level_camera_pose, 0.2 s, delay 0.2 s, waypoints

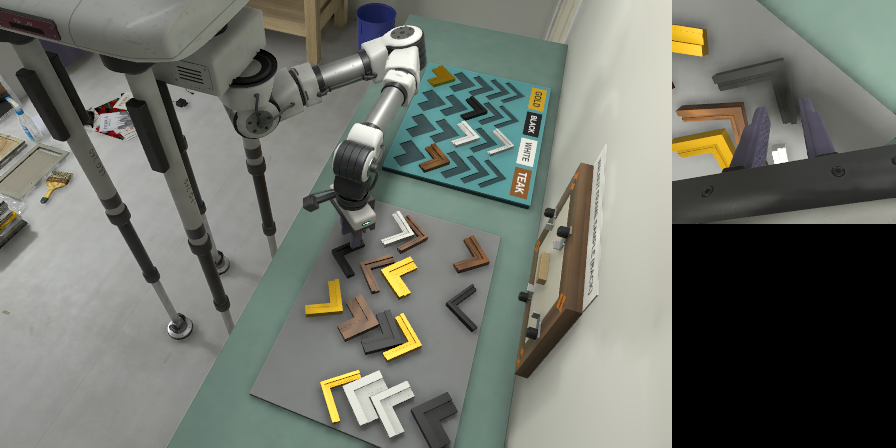R 33 838 626, 0 100 0, -46 0 89, 30. Base. Camera 896, 0 79 62, 100 0 0
R508709407500600500454500589030 B500500500

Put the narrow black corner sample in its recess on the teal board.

R508716407500600500453500588030 B499500500
